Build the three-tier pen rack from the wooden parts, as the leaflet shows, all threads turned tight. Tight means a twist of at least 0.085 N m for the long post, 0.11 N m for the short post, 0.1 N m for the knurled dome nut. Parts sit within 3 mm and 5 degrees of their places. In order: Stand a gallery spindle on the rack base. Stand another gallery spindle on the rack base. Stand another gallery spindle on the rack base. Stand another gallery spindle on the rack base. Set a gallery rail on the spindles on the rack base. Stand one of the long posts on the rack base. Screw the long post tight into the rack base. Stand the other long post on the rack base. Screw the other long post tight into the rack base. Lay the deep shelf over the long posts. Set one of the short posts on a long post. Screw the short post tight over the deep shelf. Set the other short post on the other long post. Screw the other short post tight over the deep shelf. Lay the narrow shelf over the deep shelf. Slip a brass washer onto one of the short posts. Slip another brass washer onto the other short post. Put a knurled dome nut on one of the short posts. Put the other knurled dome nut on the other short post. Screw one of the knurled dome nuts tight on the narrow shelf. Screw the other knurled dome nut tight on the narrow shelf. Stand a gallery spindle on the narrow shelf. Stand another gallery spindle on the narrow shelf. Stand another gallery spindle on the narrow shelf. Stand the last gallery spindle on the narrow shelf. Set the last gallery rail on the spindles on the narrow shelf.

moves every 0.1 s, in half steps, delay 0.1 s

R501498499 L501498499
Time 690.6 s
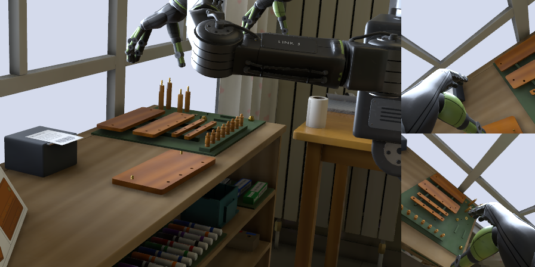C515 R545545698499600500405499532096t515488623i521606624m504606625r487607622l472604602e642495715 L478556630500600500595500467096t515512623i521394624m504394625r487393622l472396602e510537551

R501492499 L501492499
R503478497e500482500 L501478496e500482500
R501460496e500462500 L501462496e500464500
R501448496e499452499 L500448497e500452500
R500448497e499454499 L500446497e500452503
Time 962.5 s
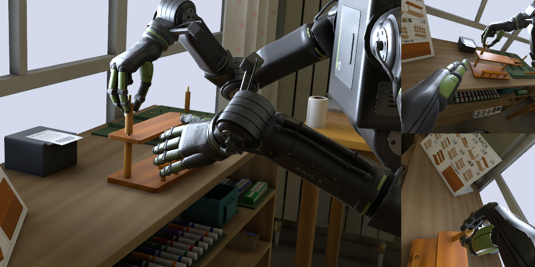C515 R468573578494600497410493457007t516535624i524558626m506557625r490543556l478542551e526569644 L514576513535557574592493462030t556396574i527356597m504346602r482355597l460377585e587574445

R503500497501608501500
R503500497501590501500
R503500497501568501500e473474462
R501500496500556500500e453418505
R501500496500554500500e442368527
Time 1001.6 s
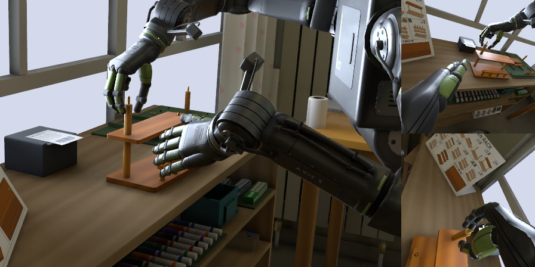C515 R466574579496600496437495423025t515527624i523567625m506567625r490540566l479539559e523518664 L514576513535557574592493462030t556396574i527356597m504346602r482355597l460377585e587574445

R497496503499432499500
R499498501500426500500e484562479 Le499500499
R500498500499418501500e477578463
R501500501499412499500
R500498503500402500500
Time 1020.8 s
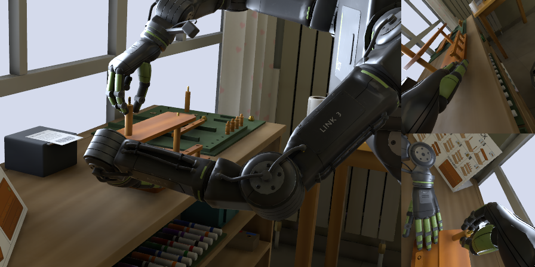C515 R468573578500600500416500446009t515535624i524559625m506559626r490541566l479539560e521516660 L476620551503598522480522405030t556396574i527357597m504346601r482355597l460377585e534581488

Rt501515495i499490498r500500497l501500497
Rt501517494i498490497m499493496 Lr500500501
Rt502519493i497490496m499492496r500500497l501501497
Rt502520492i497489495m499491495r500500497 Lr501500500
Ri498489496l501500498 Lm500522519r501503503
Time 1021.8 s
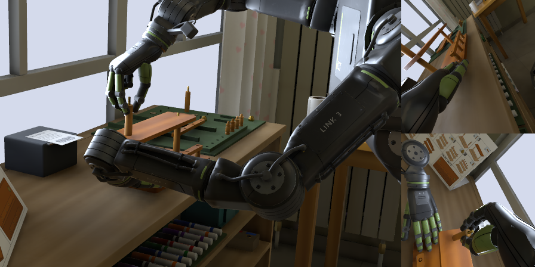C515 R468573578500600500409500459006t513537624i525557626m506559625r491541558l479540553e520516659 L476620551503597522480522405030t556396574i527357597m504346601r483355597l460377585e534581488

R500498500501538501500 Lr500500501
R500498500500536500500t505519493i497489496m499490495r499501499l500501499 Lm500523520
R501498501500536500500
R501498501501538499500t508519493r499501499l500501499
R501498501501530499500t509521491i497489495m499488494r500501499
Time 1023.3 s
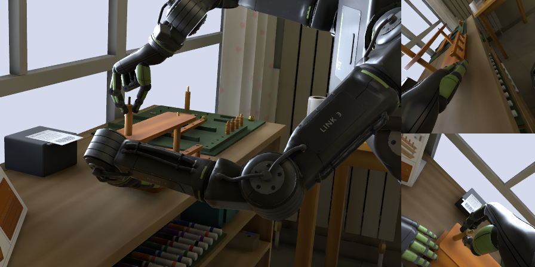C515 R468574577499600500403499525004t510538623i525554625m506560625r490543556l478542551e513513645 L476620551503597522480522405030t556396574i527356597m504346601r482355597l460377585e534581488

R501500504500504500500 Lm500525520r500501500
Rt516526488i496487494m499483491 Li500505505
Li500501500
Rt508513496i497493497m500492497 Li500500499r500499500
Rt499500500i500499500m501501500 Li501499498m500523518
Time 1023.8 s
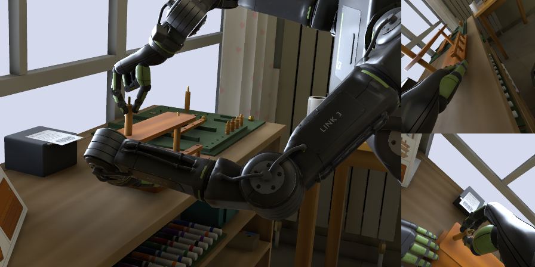C515 R468574577499600500404499526002t511539623i525554625m504558625r490543556l478542551e513513644 L476620552503597523480523405028t556396574i526358599m504348603r482355597l460377585e534581488

R499498504501474499500t499497500i500502500m501503500 Li501500497
R500498506500430497500t500496500i500504500m501505500e525498558 Li501500497
R501498507499404499500t502491500i500512500m500509500r500499502l500499501 Lm500523519
R501496507500402500500t504490501i500512500m501509501r500497503l500500503e536500569 Li500502499
R501496504500412500500t504493501i498511500m501503501r500498506l500499503 Li500501502
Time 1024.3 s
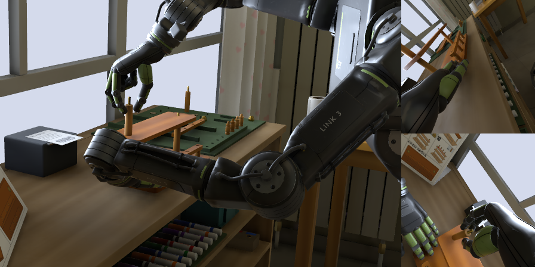C515 R468574579500600501405501469021t512530623i526565625m505567625r490542557l478541552e519513657 L476620552503597522480522405029t556396574i527358596m504346601r482355597l460377585e534581488

R499494499499444501500i498504500m501499500r500499504l501498506 Li499500502
R500496497496478501500i498499500e506500508 Li500498500
R503498497497494500500r500501504l500500503 Li499500502
R501498499l500500502
Rt501500500r500500502 Li500501502m500524520
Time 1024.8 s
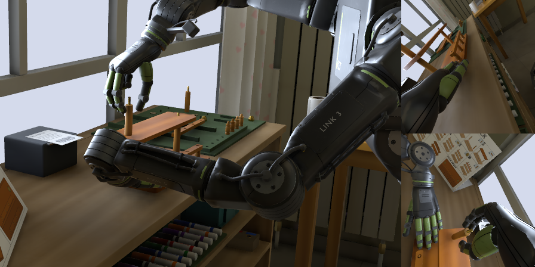C515 R468573579500600500416500446025t514527624i524567625m506567625r490541564l478540558e521513661 L476620552503597522480522405030t556396574i527356597m504346601r482355597l460377585e534581488

Rr500500502 Li500500501
Rr500499501 Li500500499
R501500499l501500501 Li500499499
Rr500499501
R501500499 Li500501501
Li500501500
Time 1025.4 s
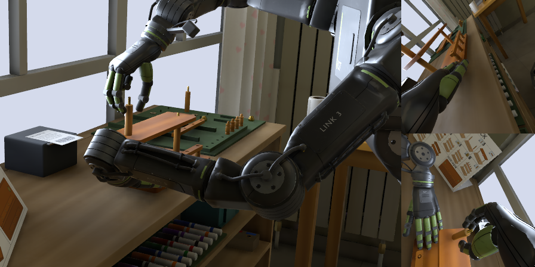C515 R468573579500600500416500446025t515527624i524567625m506567625r490540566l479539560e521513660 L476620552503597522480522405031t556396574i527355596m504346601r482355597l460377585e534581488

Li500501501m500525521
hold
R500500500
R499500499
R497500497t500504500i500496500m500495500
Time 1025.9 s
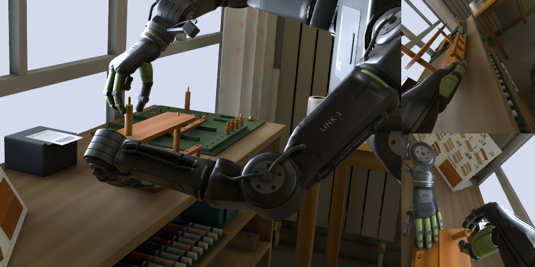C515 R468573579500600500416500446025t515527624i524567625m506567625r490540566l479539560e521514660 L476620551503597522480522405030t556396574i527356596m504346601r482355597l460377585e534581488

Li500500499
Rt500504500m500495500 Li500500499
Rt500504500i500496500m500495500 Li500501500
Ri500496500m500495500
Rt500503500m500495500 Li500500501
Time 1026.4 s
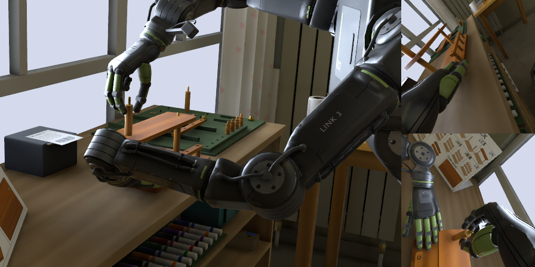C515 R467574578500600500416500446014t515532624i524562625m506560625r490540566l479539560e521514660 L476620551503597522480522405030t556396574i527357596m504346601r482355597l460377585e534581488

Rt500504500i500496500m500495500 Li500500501m500526521
Ri500496500m500500499
Rt500505498i499498499m500497498
Rt501516494i498493497m500492496r500500498l500500498
Rt502520492i498491496m499490495r500500497
Rt502518493m499491496l501500497
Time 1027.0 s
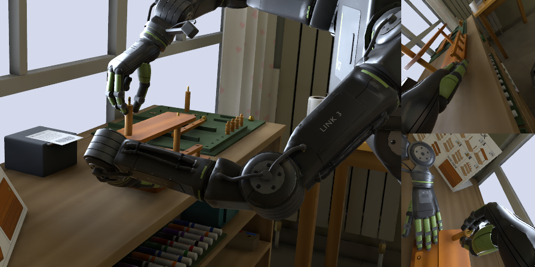C515 R467574578500600500416500446008t515535624i523559625m506557625r490540565l479539559e521514660 L476620551503597522480522405030t556396574i527356596m505346602r482355597l460377585e534581488

Rt502518494i499490497m499491496r500500497
R501498499r500500497l501500498
Rt501518493r500500497l500500498 Lm499526521
hold
Ri497490496r500500497l500500498 Li500501501
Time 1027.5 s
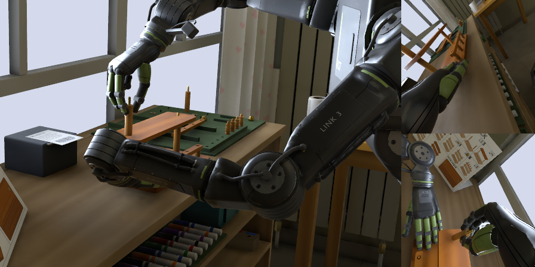C515 R467574578500600500416500446006t516536624i525559625m506554624r490539561l479540555e521514660 L476620552503597522480522405030t556396574i527356597m504346602r482355597l460377585e534581488

R501498499501508499500
R501498499500524500500m500493497r500501497l500501498
R501498499501534501500 Lm500527521
R501500499501536501500
R501500499500538500500t503518493r499501499l500501498
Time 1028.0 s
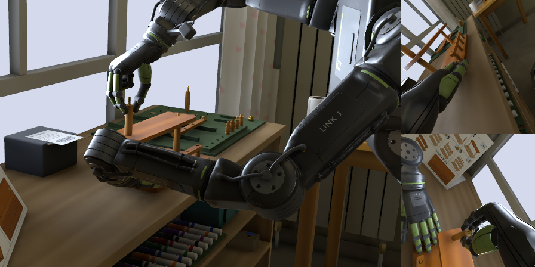C515 R467574578499600500406499465006t513536623i524558625m506555625r490540557l479541553e519513657 L476620552503597522480522405030t556396574i527357597m504347602r482355597l460377585e534581488

R501500499500538500500
R501500499500538500500t506520492i498489496m500490495r500501499e487490470
R501500499500538500500t507523490i498488495m500488494r500502499 Lm500526521
R501500499500530500500t509526489i497487495m499486493
Ri497488495m499486493
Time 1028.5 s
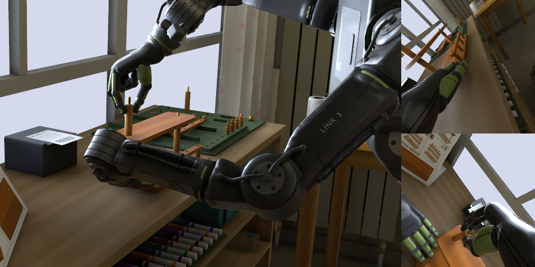C515 R467574578499600500400499497005t510537623i524557624m506557625r490542556l478541551e516512651 L476620552503597523480523405030t556396574i527357597m504347602r482355597l460377585e534581488

R501500499501504499500
Rt511525489
hold
R500498497500508500500t511525489i496486494
R500500497500522500500 L504520493
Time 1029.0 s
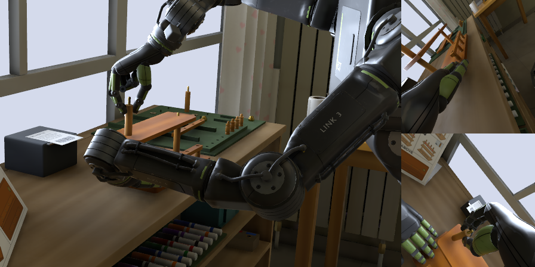C515 R468574578500600500400500502004t511537623i524557625m506555625r490543556l478541551e516511650 L476620552503597522480522405030t556396574i527357597m504347602r482355597l460377585e534581488

R501500496500534500500
R501500496500538500500t513526488
R501500496500530500500
hold
hold
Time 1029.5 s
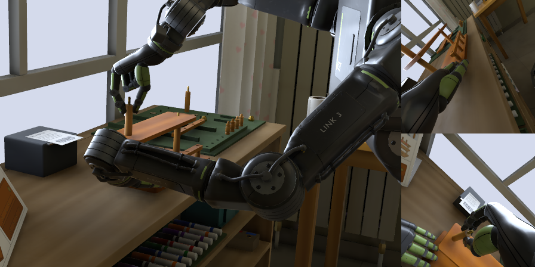C515 R467574578499600500403499526004t509537623i523557625m506556625r490543556l478541551e513512644 L476620552503597522480523405030t556396574i527357597m504347602r482355597l460377585e534581488

Rt516526488 Lm500526520
hold
R501500496499510499500
R501500496499524499500t517526488e493494476
R501500496500526500500 Li501500500m500525520
Rt518526488m499486492 Li500499500
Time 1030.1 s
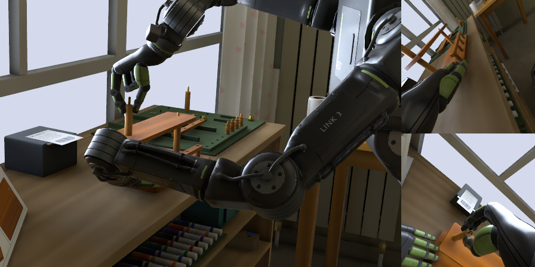C515 R467574578499600500408499539004t509537623i523557625m506556625r490543556l478541551e512511641 L476620552503597523480523405029t556396574i527357597m504347602r482355597l460377585e534581488

R501500496500506500500
Rt519526488
Lm500524520
Rt511514495i498493497m499492496 Li500500499
Rt499500500i500499500m499500500
Rt500498500i500502500m500502500 Li500501500
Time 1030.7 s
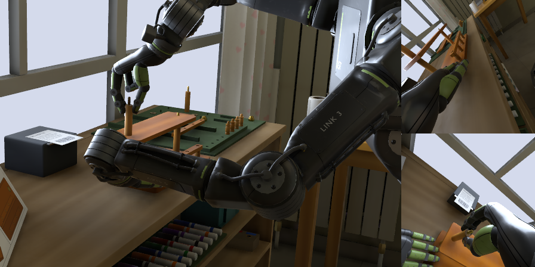C515 R467574578499600501408499540006t510536623i523559625m507556625r490543556l478541551e512511640 L476620552503597522480522405030t556396574i527356596m504347602r482355597l460377585e534581488

Rt500496500i500503500m500505500
Rt503490500i500510500m500513500r500499502l500499501 Li500500501
Rt505488501i500511500m500513500r500497503l501497503 Li500501501
Rt504492501i500507500m499510500r500498506l501498505 Li500500501m499525521
Rt503497501i500502500m499502500r500499504
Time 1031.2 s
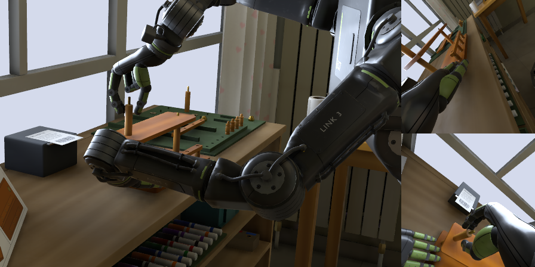C515 R468574577499600500408499540031t513524624i524569625m507571625r490540559l479539554e512511639 L476620551503597522480522405030t556396574i527356596m504346601r482355597l460377585e534581488

R501496501r500500503 L504508493
R500492503t501501500m500498500r500500502l500501503 L503490494i500500499
R499486501r500500502 L500468489i500499498
R501478499r500500502l500500503 L494448477m501521516
R503458500t501500500r500500502 L493436459489488492500i500499498m501514509
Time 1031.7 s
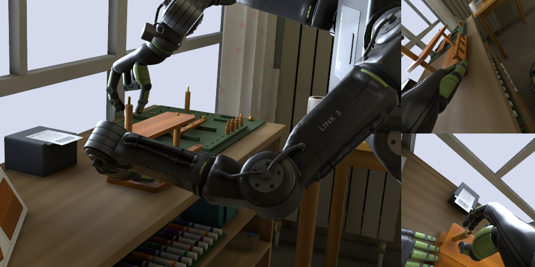C515 R467572578500600500408500540029t514525624i524569625m506569625r490540563l479540558e512510640 L476615550503598519480519404022t556396574i527357598m503361615r482355597l460377585e532579486

R504436501r500500502 L495430434488468477500
R507430521500498500500r500500502 L515430419488448463500m500482486
R512444554e527472552 L546432425491436452500m500481485
R512464562500498500500 L572436439497430446500m500481484
R507484535 L582438445504428445500m500491491
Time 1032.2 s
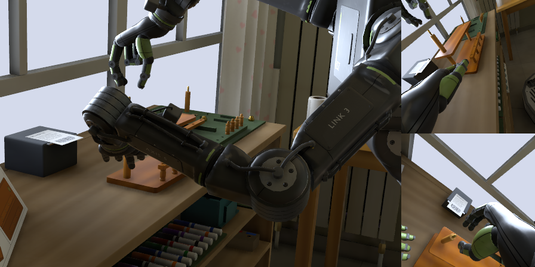C515 R468558584499600500408499539029t515525624i524569625m506569625r490540566l479539559e518503649 L482598532525595517524510404025t556396574i526359600m504354609r482355597l460377585e540577470

L584440443514428446500m500495495
L586442438522428449500
L584444440528430452500
R503498500 L580448447529436459500
L567458457527446467500
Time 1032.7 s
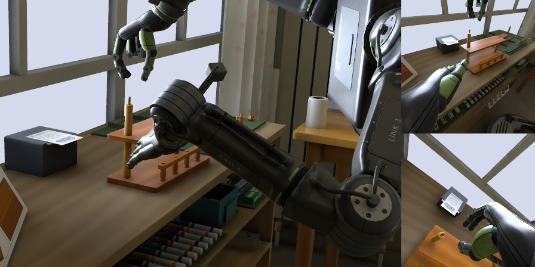C515 R469557586500600500408499539029t515525624i524569625m506569625r490540566l479539559e518503650 L505582518542572555580499440028t556396574i526359600m504347602r482355597l460377585e572576449

L552468470522460477500
L531480483515476487500
L513490493508490494500
hold
hold
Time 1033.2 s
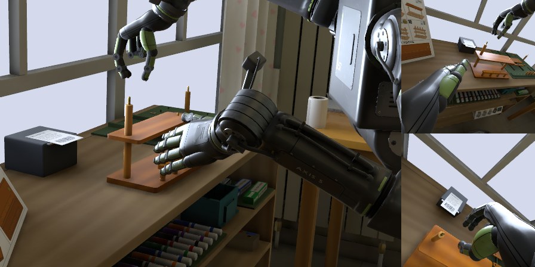C515 R469557587500600500408499539029t515525624i524569625m506569625r490540566l479539559e518503650 L514575513534557575592493462028t556396574i526359600m504347602r482355597l460377585e587575446

hold
hold
hold
R503496506 L501500504
R503496506 L501500504
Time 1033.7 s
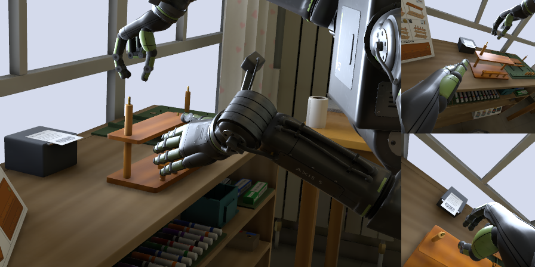C515 R469557587499600500408499539029t515525624i524569625m506569625r490540566l479539559e518503650 L514576513535557575592493462028t556396574i526359600m504347602r482355597l460377585e587575446

hold
hold
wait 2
R497496503499498499500
R492492503496494496500e499514507
R484490504491492494500e499524513
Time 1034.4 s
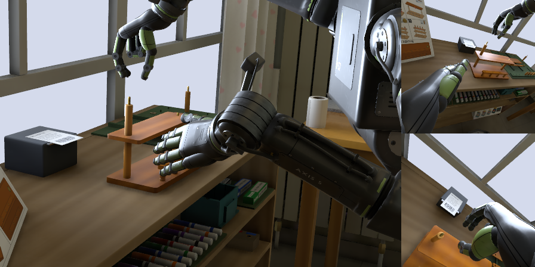C515 R468556587501600499407501537029t515525624i524569625m506569625r490540566l479539559e518504651 L514576513535557575592493462028t556396574i526359600m504347602r482355597l460377585e587575446

R479488510491492494500e500528517
R472486517489490494500e502534521
R466484526487488493500e504540527
R461484537486486494500e506546528
R455484551486486494500e510554532
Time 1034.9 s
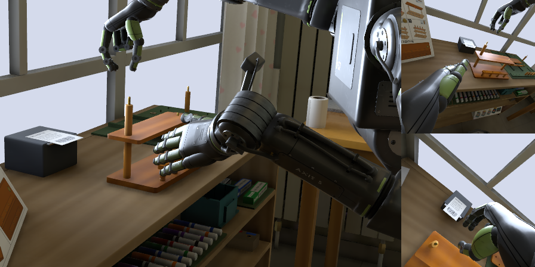C515 R460553592508599489404510526029t515525624i524569625m506569625r490540566l479539559e519514657 L514576513535557575592493462028t556396574i526359600m504347602r482355597l460377585e587575446

R453486568484486496500e512556531
R450492588483486497500e517558537
R452500609483488500500e524556538 Le499496496
R456508631486490503500e529554539
R466520652487490504500e537562542
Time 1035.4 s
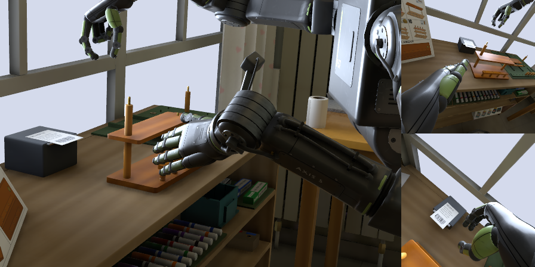C515 R446552617512596476402515513029t515525624i524569625m506569625r490540566l479539559e524529666 L514576513535557575592493462028t556396574i526359600m504347602r482355597l460377585e587575446

R478522669490492507500e541556541
R490538684494494509500e543550539
R506548694499496510500e550544541
R524554698502498510500e554540539
R543556696504500510500e554534536
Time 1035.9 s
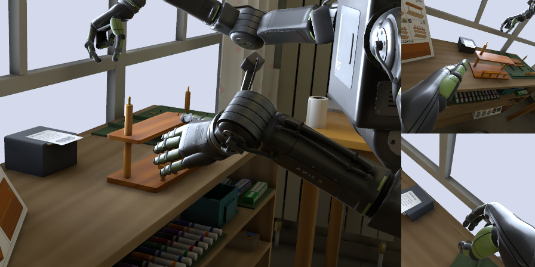C515 R444563666506596472401509508029t515525624i524569625m506569625r490540566l479539559e537541677 L514576514535557575592493462028t556396574i526359600m504347602r482355597l460377585e587575446

R561556692509500511500e555530535
R575554683511500511500e555524532
R585552673514502508500e555516529
R592546658516502507500e551510528
R595538641517500505500e547504524
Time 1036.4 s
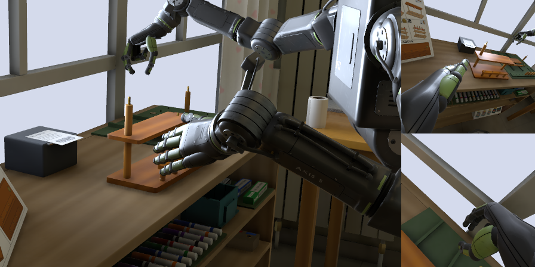C515 R464578715498598481400499510029t515525624i524569625m506569625r490540566l479539559e551547685 L514576514535557574592493462028t556396574i526359600m504347602r482355597l460377585e587575446

R594532624518500504500e544502521
R590526605517500503500e541500515
R581520588517500503500e535500515
R570514571514500503500e530498512
R560510556513500501500e523498511
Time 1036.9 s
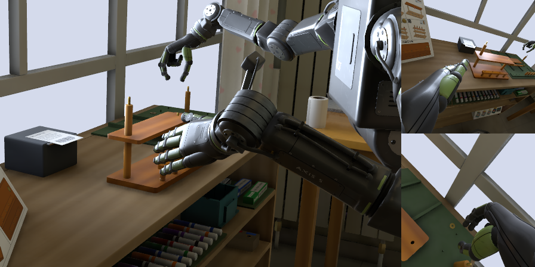C515 R486586743494600495401494509029t515525624i524569625m506569625r490540566l479539559e562547690 L514576514535557574592493462028t556396574i526359600m504347602r482355597l460377585e587575446

R547504541508500500500
R531502528507500499500
R517500514
hold
hold
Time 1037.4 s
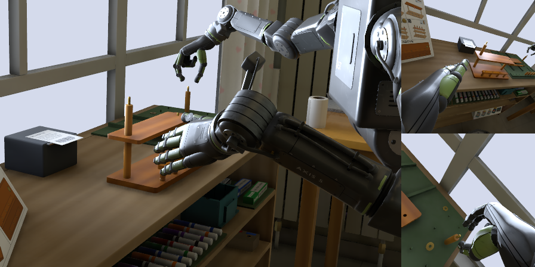C515 R494587751494600500401494509029t515525624i524569625m506569625r490540566l479539559e564546691 L514576514535557574592493462028t556396574i526359600m504347602r482355597l460377585e587575446

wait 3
R500498494
R499498493
hold
hold
R499512499501500501500
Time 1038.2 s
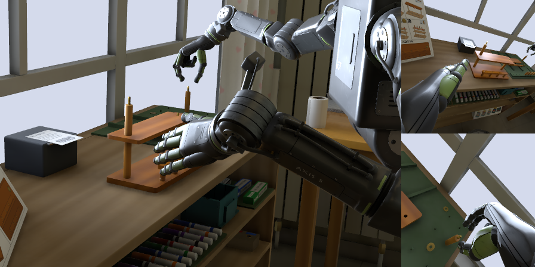C515 R494587750494600500401494509029t515525624i524569625m506569625r490540566l479539559e564546691 L514576514535557574592493462028t556396574i526359600m504347602r482355597l460377585e587575446

R499528499
R500540497
R500542497
R501536499
R501524499
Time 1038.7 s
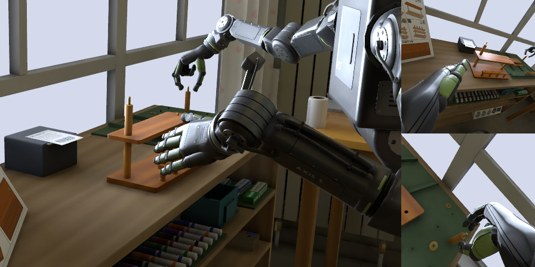C515 R493596750494600501401494509029t515525624i524569625m506569625r490540566l479539559e563550690 L514576514535557574592493462028t556396574i526359600m504347602r482355597l460377585e587575446

R500510497
R500502500
R500500500
hold
hold
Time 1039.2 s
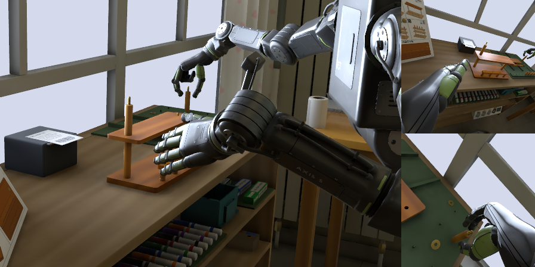C515 R493599750494600501401494509029t515525624i524569625m506569625r490540566l479539559e562550689 L514576514535557574592493462028t556396574i526359600m504347602r482355597l460377585e587575446

R503496497t500504500i500496500m500495500
hold
Rt500504500m500495500
Rt500504500i500496500m500495500
Ri500496500m500495500
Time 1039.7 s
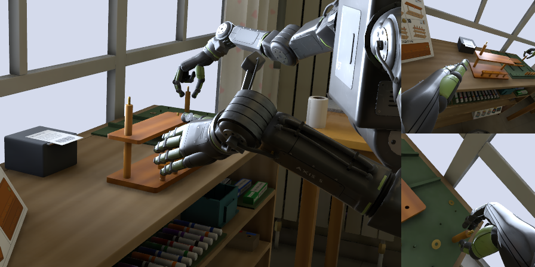C515 R493599750494600501401494509021t515529624i524565625m506564625r490540566l479539559e563550689 L514576514535557574592493462028t556396574i526359600m504347602r482355597l460377585e587575446

Rt500503500i500496500m500495500
Rt500503500i500496500m500495500
Rt500504500i500496500m500495500
Ri500496500m500495500
Rt500499500i500496500m500500499
